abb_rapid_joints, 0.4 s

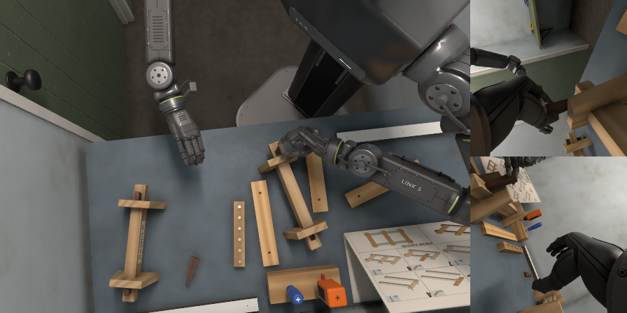R joints 22 51 -56 105 138 -20 -119, 451 -80 151, 50 50 -71, 1 81 58, 58, tips 13 4 105, 18 75 106, 4 75 105, -11 75 102, -23 75 92. L joints 14 69 -77 137 -30 -9 -6, 277 76 156, 76 -38 -53, 42 91 -5, 8, tips 12 -24 104, 13 -52 105, 5 -38 52, -9 -36 47, -18 -35 43. Torso joints 841. Base. Camera 474 100 1062, -10 -10 -99, -70 71 0
T_ROB_R: MoveAbsJ [21.9,51.5,-55.9,104.6,138.0,-19.5,-119.4], vmax, fine, tool0;
T_ROB_R: g_MoveTo 58.2;
T_ROB_R: Set_thumb [12.9,4.1,104.6];
T_ROB_R: Set_index [17.7,74.9,105.6];
T_ROB_R: Set_middle [3.7,74.8,105.4];
T_ROB_R: Set_ring [-10.8,74.8,102.3];
T_ROB_R: Set_little [-22.8,74.7,91.7];
T_ROB_L: MoveAbsJ [14.1,68.9,-77.1,136.9,-30.1,-9.2,-6.5], vmax, fine, tool0;
T_ROB_L: g_MoveTo 8.4;
T_ROB_L: Set_thumb [12.1,-24.1,104.0];
T_ROB_L: Set_index [12.9,-52.1,105.3];
T_ROB_L: Set_middle [5.2,-38.1,52.3];
T_ROB_L: Set_ring [-8.7,-35.8,46.8];
T_ROB_L: Set_little [-18.4,-35.0,43.1];
Set_torso [841.3];
Set_base [0.0,0.0,0.0];

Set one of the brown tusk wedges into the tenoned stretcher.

T_ROB_R: MoveAbsJ [22.0,51.5,-56.0,104.6,138.0,-19.5,-119.3], vmax, fine, tool0;
T_ROB_R: Set_thumb [12.9,4.4,104.6];
T_ROB_R: Set_index [17.7,75.1,105.6];
T_ROB_R: Set_middle [3.8,75.0,105.4];
T_ROB_R: Set_ring [-10.7,74.9,102.2];
T_ROB_R: Set_little [-23.3,76.8,91.0];
T_ROB_L: MoveAbsJ [12.5,68.3,-75.2,135.5,-30.4,-7.3,-5.1], vmax, fine, tool0;
T_ROB_L: g_MoveTo 0.0;
T_ROB_L: Set_thumb [18.0,-53.9,91.0];
T_ROB_L: Set_index [18.5,-23.7,91.1];
T_ROB_L: Set_ring [-8.8,-36.0,46.5];
T_ROB_L: Set_little [-18.1,-35.0,43.2];
